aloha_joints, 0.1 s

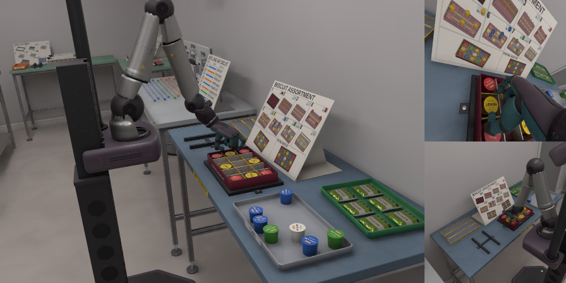R joints -2 26 -1 139 37 -25 -8, 422 -23 900, 5 5 -100, 88 -47 2, 29, tips 17 16 107, 17 76 108, 6 44 65, -10 42 57, -22 42 52. Torso joints 711. Base. Camera -22 -1389 1460, 25 91 -34, 95 -29 -7
[-0.038, 0.448, -0.017, 2.427, 0.639, -0.431, -0.138, 0.30, 0.017, 0.016, 0.107, 0.017, 0.076, 0.108, 0.006, 0.044, 0.065, -0.010, 0.042, 0.057, -0.022, 0.042, 0.052, 0.711, 0.000, 0.000, 0.000]

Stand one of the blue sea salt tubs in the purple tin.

[0.053, 0.365, -0.093, 2.395, 0.590, -0.301, -0.203, 0.29, 0.016, 0.017, 0.107, 0.017, 0.076, 0.108, 0.006, 0.044, 0.071, -0.010, 0.041, 0.063, -0.022, 0.040, 0.055, 0.711, 0.000, 0.000, 0.000]
